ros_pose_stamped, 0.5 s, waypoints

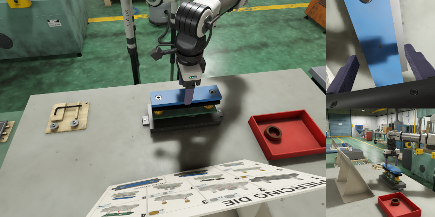R 761 24 143, 0 1 -100, -100 0 0, 74. Base. Camera 1155 -94 568, -62 8 -78, 13 99 -1
pose: {position: {x: 0.7607, y: 0.0243, z: 0.1433}, orientation: {x: -0.709, y: 0.705, z: 0.002, w: 0.003}}
gripper: {position: 0.0739}
base: {forward: 0.0000, left: 0.0000, turn_left: 0.000}

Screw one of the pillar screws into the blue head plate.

pose: {position: {x: 0.7573, y: -0.0766, z: 0.1648}, orientation: {x: -0.710, y: 0.705, z: 0.003, w: 0.003}}
gripper: {position: 0.0339}
base: {forward: 0.0000, left: -0.0002, turn_left: 0.000}
